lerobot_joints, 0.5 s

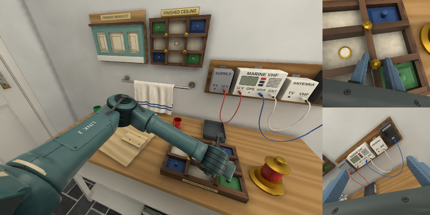R joints -17 53 76 138 -101 68 35, 345 -437 408, 100 4 -7, 1 -92 -40, 110. L joints 90 9 -108 103 -135 67 89, 472 -76 60, 58 -22 -78, -36 -93 0, 29. Torso joints 297. Base. Head 21 30. Camera 114 32 500, 81 31 -50, 35 -94 0
{"right_j1.pos": -16.7, "right_j2.pos": 52.8, "right_j3.pos": 76.4, "right_j4.pos": 138.3, "right_j5.pos": -100.6, "right_j6.pos": 68.1, "right_j7.pos": 35.4, "right_grip.pos": 100, "left_j1.pos": 89.6, "left_j2.pos": 8.7, "left_j3.pos": -107.8, "left_j4.pos": 103.4, "left_j5.pos": -135.2, "left_j6.pos": 67.1, "left_j7.pos": 89.2, "left_grip.pos": 26, "t1.pos": 296.5, "forward.pos": 0.0, "left.pos": 0.0, "turn_left.pos": 0.0, "pan.pos": 20.6, "tilt.pos": 29.8}

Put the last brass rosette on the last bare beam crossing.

{"right_j1.pos": -16.8, "right_j2.pos": 51.9, "right_j3.pos": 76.1, "right_j4.pos": 138.6, "right_j5.pos": -100.7, "right_j6.pos": 67.8, "right_j7.pos": 34.8, "right_grip.pos": 100, "left_j1.pos": 93.7, "left_j2.pos": 8.1, "left_j3.pos": -104.8, "left_j4.pos": 105.0, "left_j5.pos": -130.0, "left_j6.pos": 69.5, "left_j7.pos": 88.2, "left_grip.pos": 26, "t1.pos": 300.6, "forward.pos": 0.1, "left.pos": 0.0, "turn_left.pos": 0.0, "pan.pos": 20.5, "tilt.pos": 29.8}
